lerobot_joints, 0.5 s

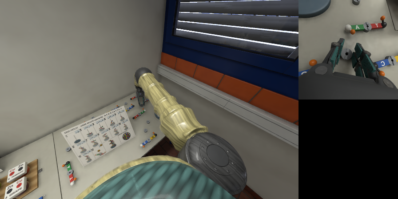R joints 92 20 -11 46 12 -87 -3, 754 -521 35, -57 29 -77, 44 90 0, 33. Torso joints 787. Base. Head -42 43. Camera 113 -57 841, 54 -49 -68, -67 -74 0
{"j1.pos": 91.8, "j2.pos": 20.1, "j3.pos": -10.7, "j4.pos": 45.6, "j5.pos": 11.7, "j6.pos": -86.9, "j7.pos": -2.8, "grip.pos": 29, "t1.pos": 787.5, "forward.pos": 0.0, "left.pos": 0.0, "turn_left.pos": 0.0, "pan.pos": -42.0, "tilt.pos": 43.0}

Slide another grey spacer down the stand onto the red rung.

{"j1.pos": 102.3, "j2.pos": 19.3, "j3.pos": -14.4, "j4.pos": 56.1, "j5.pos": 10.3, "j6.pos": -86.1, "j7.pos": -4.6, "grip.pos": 0, "t1.pos": 787.1, "forward.pos": 0.0, "left.pos": 0.0, "turn_left.pos": 0.0, "pan.pos": -42.0, "tilt.pos": 43.0}
